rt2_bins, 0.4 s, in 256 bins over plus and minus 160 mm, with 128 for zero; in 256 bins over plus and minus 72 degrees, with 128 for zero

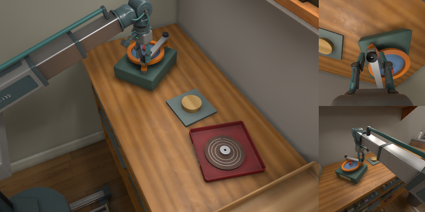R 763 106 172, 0 0 -100, -43 90 0, 38. Base. Camera 419 -774 916, 28 60 -75, 90 -44 -1

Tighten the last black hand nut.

0 128 128 128 128 128 219 154 128 128 128
